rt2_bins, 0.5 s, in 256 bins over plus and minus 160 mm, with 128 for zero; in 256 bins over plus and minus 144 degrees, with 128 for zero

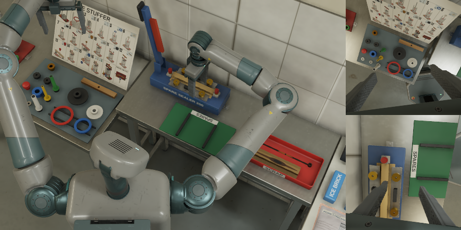R 581 -260 963, 0 0 -100, -83 56 0, 75. L 681 230 1192, 0 0 -100, 0 -100 0, 128. Base. Camera -488 -181 2447, 53 1 -85, 0 -100 -2

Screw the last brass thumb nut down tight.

0 107 156 157 128 128 158 0 128 128 128 128 128 128 0 128 128 128
